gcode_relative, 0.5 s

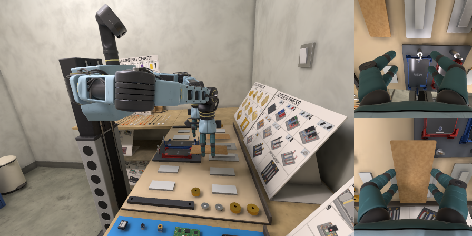R 479 -107 82, 0 0 -100, 0 100 0, 66, tips 19 -41 131, 19 42 131, -19 42 131, -19 -41 131. L 427 63 90, 0 4 -100, 0 -100 -4, 67, tips 19 42 131, 19 -42 131, -19 -42 131, -19 42 131. Base. Camera 494 -720 410, -21 93 -29, 98 19 -9

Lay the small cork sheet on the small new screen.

T1 G91 G1 X-71.2 Y74.8 Z10.0 A0.0 B0.0 C0.0 S51.1
T2 G91 G1 X73.5 Y67.6 Z-25.0 A-1.7 B0.0 C0.3 S67.6
